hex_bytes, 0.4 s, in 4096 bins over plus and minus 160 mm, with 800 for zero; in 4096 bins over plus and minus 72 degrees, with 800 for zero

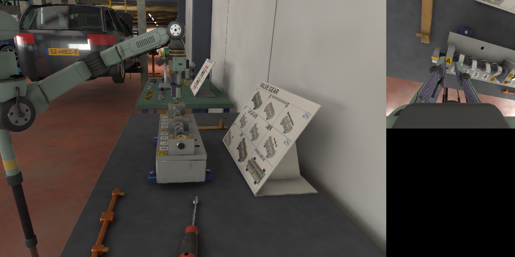R -62 211 1062, 1 100 0, 34 0 -94, 19. Base. Camera 418, 1 33 94, 100 -2 0

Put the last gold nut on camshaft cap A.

85682B7F1800800800D68800800800
